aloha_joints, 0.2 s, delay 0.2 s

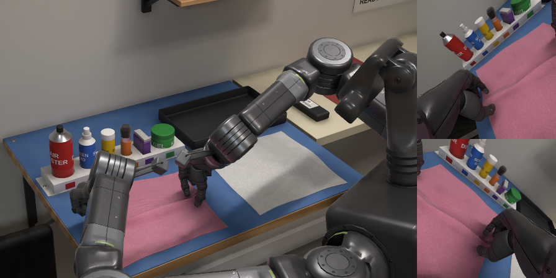R joints 120 11 -101 104 67 -90 111, 524 19 16, 1 2 -100, 96 -28 0, 16, tips 15 22 125, 16 62 126, 6 44 74, -10 41 66, -21 39 60. L joints 106 56 -87 105 73 -61 33, 590 215 16, 0 -2 -100, -94 35 0, 15, tips 15 -27 124, 15 -69 126, 6 -44 74, -10 -40 66, -22 -39 59. Torso joints 125. Base. Camera -199 911 880, 52 -67 -53, -77 -64 5
[1.855, 0.977, -1.522, 1.832, 1.279, -1.060, 0.576, 0.16, 0.015, -0.027, 0.124, 0.015, -0.069, 0.126, 0.006, -0.044, 0.074, -0.010, -0.040, 0.066, -0.022, -0.039, 0.059, 2.096, 0.194, -1.771, 1.819, 1.168, -1.567, 1.937, 0.17, 0.015, 0.022, 0.125, 0.016, 0.062, 0.126, 0.006, 0.044, 0.074, -0.010, 0.041, 0.066, -0.021, 0.039, 0.060, 0.125, 0.000, 0.000, 0.000]

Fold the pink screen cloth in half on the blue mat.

[1.855, 0.976, -1.523, 1.830, 1.281, -1.063, 0.574, 0.05, 0.015, -0.032, 0.124, 0.016, -0.061, 0.126, 0.006, -0.044, 0.074, -0.010, -0.040, 0.065, -0.021, -0.039, 0.059, 2.095, 0.192, -1.773, 1.820, 1.166, -1.568, 1.941, 0.01, 0.015, 0.032, 0.125, 0.017, 0.052, 0.126, 0.005, 0.044, 0.074, -0.010, 0.041, 0.067, -0.021, 0.039, 0.059, 0.125, 0.000, 0.000, 0.000]
